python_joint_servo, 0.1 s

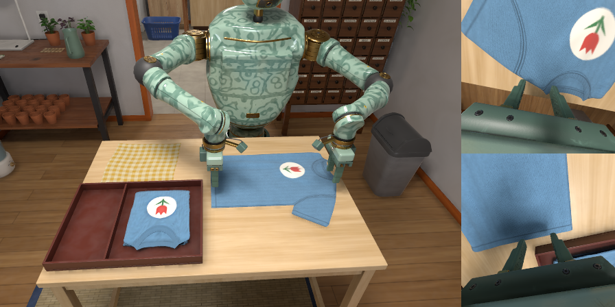R joints 107 31 -107 84 -112 90 -64, 572 -177 816, 0 0 -100, 100 0 0, 49. L joints 89 36 -79 85 114 -111 -7, 572 215 818, 0 1 -100, -100 0 0, 49. Torso joints 207. Base. Camera 1326 -186 1479, -80 6 -60, 6 100 2
right.servo_j([1.864, 0.539, -1.864, 1.462, -1.958, 1.566, -1.123])
right.gripper.move(0.049)
left.servo_j([1.558, 0.636, -1.385, 1.477, 1.995, -1.946, -0.114])
left.gripper.move(0.049)
torso.move(0.207)
base.move(0.000, 0.000, 0.000)

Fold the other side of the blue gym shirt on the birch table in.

right.servo_j([1.857, 0.537, -1.865, 1.456, -1.960, 1.560, -1.124])
left.servo_j([1.552, 0.634, -1.385, 1.477, 1.985, -1.939, -0.116])
